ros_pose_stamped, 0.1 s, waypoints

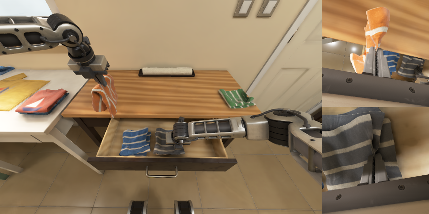R 405 -78 685, 25 0 -97, 0 -100 0, 3. L 528 246 986, 29 0 -96, 0 -100 0, 3. Base. Head 0 46. Camera 121 0 1259, 70 0 -72, 0 -100 0
right_pose: {position: {x: 0.4046, y: -0.0782, z: 0.6853}, orientation: {x: 0.992, y: 0.000, z: 0.124, w: 0.000}}
right_gripper: {position: 0.0025}
left_pose: {position: {x: 0.5277, y: 0.2460, z: 0.9859}, orientation: {x: 0.989, y: 0.001, z: 0.147, w: 0.001}}
left_gripper: {position: 0.0028}
base: {forward: 0.0000, left: 0.0000, turn_left: 0.000}
head: {pan: 0.000, tilt: 0.799}

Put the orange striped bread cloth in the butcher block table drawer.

right_pose: {position: {x: 0.4041, y: -0.0786, z: 0.6858}, orientation: {x: 0.992, y: 0.000, z: 0.125, w: 0.001}}
right_gripper: {position: 0.0056}
left_pose: {position: {x: 0.5279, y: 0.2455, z: 0.9861}, orientation: {x: 0.989, y: 0.000, z: 0.148, w: 0.001}}
left_gripper: {position: 0.0027}
base: {forward: 0.0005, left: 0.0000, turn_left: 0.000}
